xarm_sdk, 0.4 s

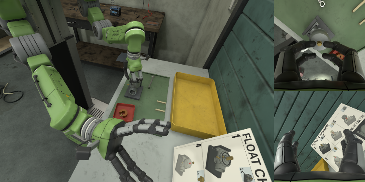R 671 -357 293, 99 -1 11, 9 -59 -80, 126, tips 18 -74 147, 18 74 147, -18 74 147, -18 -74 147. L 434 20 118, 0 0 -100, 82 -57 0, 17, tips 18 16 131, 18 -17 131, -18 -16 130, -18 16 130. Base. Camera 657 -460 591, -26 64 -72, 90 43 7
right.set_servo_cartesian([671.0, -357.4, 292.6, -82.1, -36.0, -95.1])
right.set_gripper_position(850)
right.move_thumb(18.4, -74.0, 146.6)
right.move_index(18.4, 73.9, 146.6)
right.move_middle(-18.4, 73.9, 146.6)
right.move_ring(-18.4, -73.8, 146.7)
left.set_servo_cartesian([433.7, 20.4, 117.7, -179.9, -0.3, 54.9])
left.set_gripper_position(111)
left.move_thumb(18.2, 16.0, 130.6)
left.move_index(18.4, -16.5, 130.8)
left.move_middle(-18.4, -15.8, 130.2)
left.move_ring(-18.4, 15.7, 130.3)
base.move(0.0, 0.0, 0.0)

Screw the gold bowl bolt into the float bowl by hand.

right.set_servo_cartesian([670.7, -357.3, 292.8, -82.0, -36.0, -95.1])
right.move_thumb(18.4, -73.8, 146.7)
right.move_index(18.4, 73.6, 146.7)
right.move_middle(-18.4, 73.6, 146.7)
right.move_ring(-18.4, -73.6, 146.7)
left.set_servo_cartesian([449.2, 17.7, 117.7, -180.0, -0.3, 109.0])
left.move_thumb(18.2, 16.7, 130.6)
left.move_index(18.4, -16.8, 130.8)
left.move_middle(-18.4, -15.4, 130.1)
left.move_ring(-18.4, 15.4, 130.3)
base.move(-0.1, 0.1, 0.0)
